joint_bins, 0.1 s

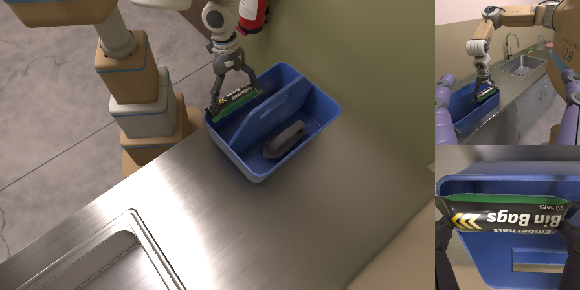R joints 98 30 -124 100 -70 -12 126, 411 -333 168, 15 -26 -95, 84 55 -2, 122, tips 0 -71 146, 0 68 147. L joints 46 45 -16 119 -61 40 160, 307 106 521, -17 -98 -7, -98 17 -6, 126, tips 0 75 146, 0 -74 147. Torso joints 743. Camera 358 -794 793, -1 44 -90, 100 -5 -3

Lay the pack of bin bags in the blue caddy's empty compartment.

118 120 126 111 135 125 120 217 128 128 128 128 128 128 128 128 128 128 128 128 128 255 128 128 128 128 128 128 128
